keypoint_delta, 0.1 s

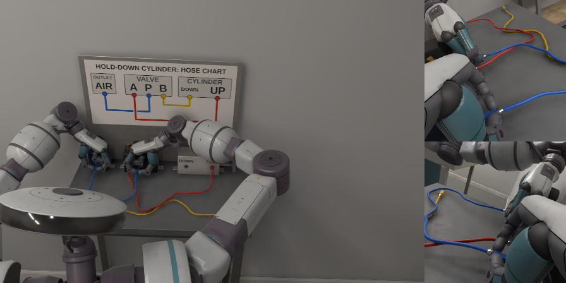R -253 963 1212, -26 94 -23, -96 -26 1, 0, tips 26 45 134, 27 70 136, 9 55 79. L -414 962 1219, 0 97 -22, -100 0 1, 0, tips 25 -44 133, 28 -70 136, 9 -55 80. Camera 995, 3 55 83, 100 -5 0

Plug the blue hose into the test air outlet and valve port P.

R500500495499500499499500499t503527483i506473479m500500501 L501500500499500501499500500t503473483i505527479m500500500
